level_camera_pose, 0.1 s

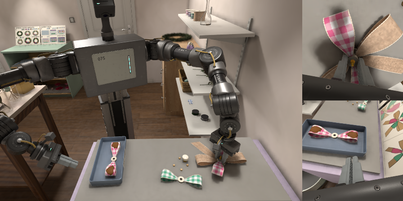R -334 580 466, 76 64 5, 28 -25 -93, 3. L 283 643 529, 0 100 0, -55 0 83, 23. Base. Camera 688, -2 53 85, 100 4 0
R417645366576564505528475407003 L571661382500600500445500583023 B500500500

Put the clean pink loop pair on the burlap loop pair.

R417645366576564506528475407007 L571661382500600500445500583038
